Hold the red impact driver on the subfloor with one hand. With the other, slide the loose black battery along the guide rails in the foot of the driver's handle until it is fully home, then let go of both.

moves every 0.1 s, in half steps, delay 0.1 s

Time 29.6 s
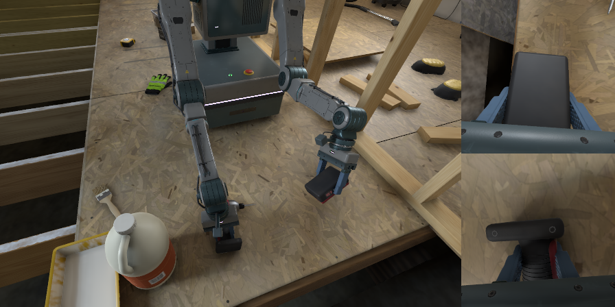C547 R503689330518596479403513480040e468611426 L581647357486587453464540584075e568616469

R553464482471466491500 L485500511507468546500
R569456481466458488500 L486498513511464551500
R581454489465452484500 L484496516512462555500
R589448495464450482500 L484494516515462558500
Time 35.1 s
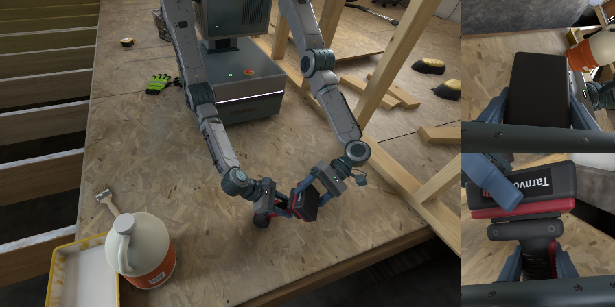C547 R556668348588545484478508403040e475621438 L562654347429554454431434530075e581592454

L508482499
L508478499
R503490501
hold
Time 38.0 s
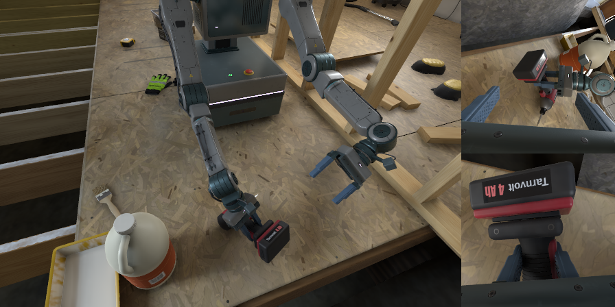C547 R522680330545584469428513432040e470617431 L572636347429554455430435530110e585597458

R406522504533542523500
R425514509529534518500
R443510511523526513500
R461502509518518509500
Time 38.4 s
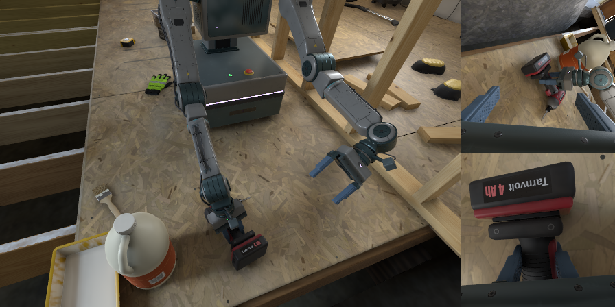C547 R507686331526594477412513454040e468613428 L572636347429554455430435530110e585597458

R473496507512512504500
hold
hold
L501494502
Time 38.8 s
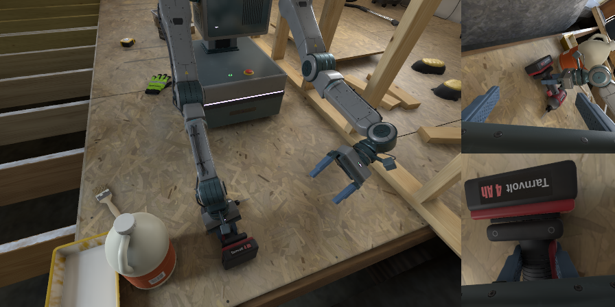C547 R504687331524595481410514459040e467612426 L572636347429554455430435530110e585597458

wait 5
L499496503
hold
hold
R500496500499500503529
hold
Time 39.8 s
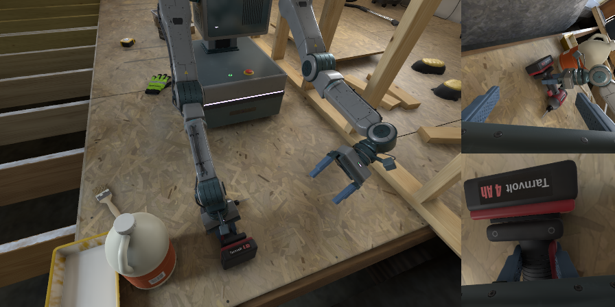C547 R504688331524595481410515459040e467612426 L572636347429554454430435531110e585597458

hold
hold
R499498503
hold
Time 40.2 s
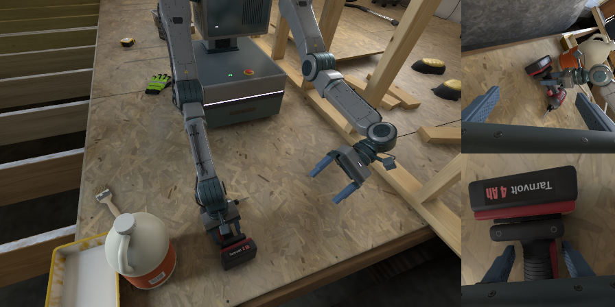C547 R504687331523595480410514459069e467611426 L572636347429554454430435531110e585597458

R497494503503500501500
R496476501505500503500
R496452499508498504500
R493430498513498506500
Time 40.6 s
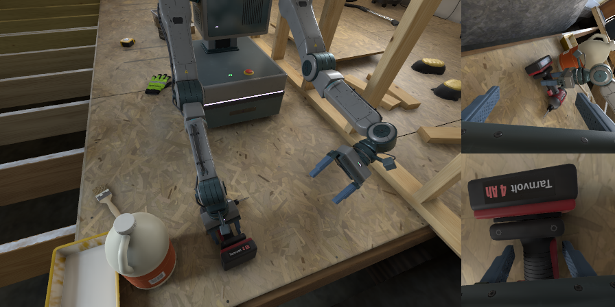C547 R504685331522596482410514459069e467611425 L572636347429554454430435531110e585597458

R493412498517496507500
R494396500524496509500
R497390499526496508500
R498396501526496508500
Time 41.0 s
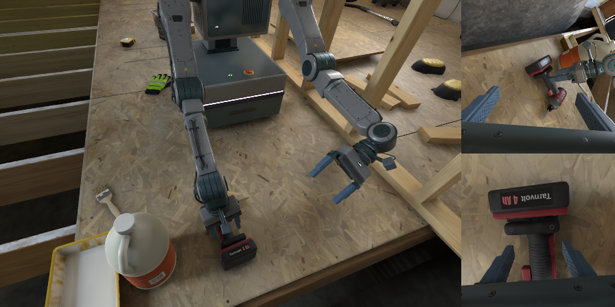C547 R503671331519598493410514459069e468604421 L572636347429554454430435531110e585597458

R501412502522496507500
R501430504517498507500
R501450504513498506500
hold
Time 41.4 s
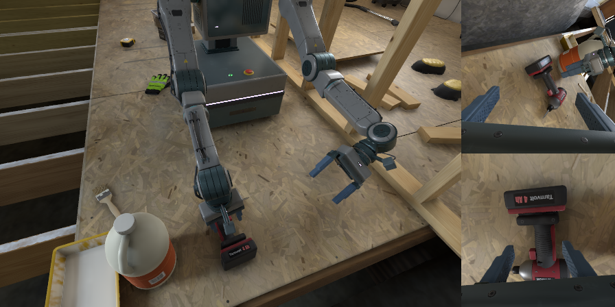C547 R503659331515599504410515459069e471594415 L572636347429554454430435531110e585597458

hold
R499492503
hold
hold
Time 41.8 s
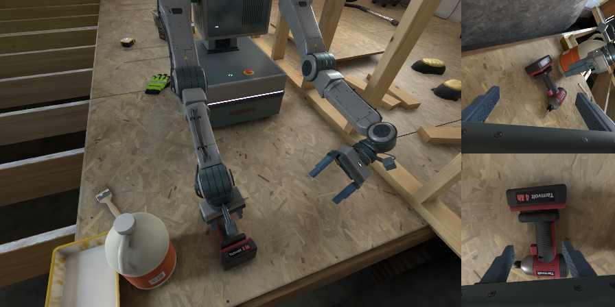C547 R503657331514599506410515459069e471592415 L572636347429554454430435531110e585597458

hold
hold
hold
R501498502
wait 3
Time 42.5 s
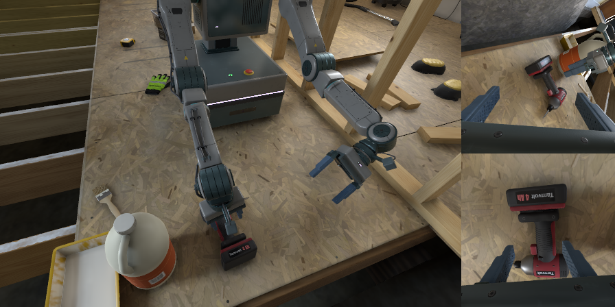C547 R503658331514599506410515459069e471592415 L572636347429554454430435531110e585597458

hold
hold
hold
hold
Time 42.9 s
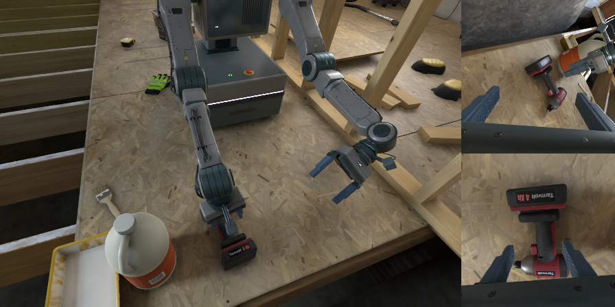C547 R503658331514599506410515459069e471592414 L572636347429554454430435531110e585597458

hold
hold
hold
hold
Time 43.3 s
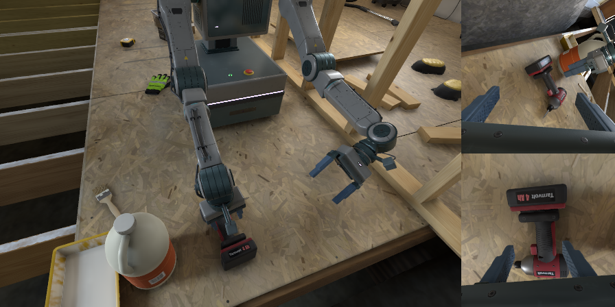C547 R503658331514599506410515459069e471592415 L572636347429554454430435531110e585597458

done
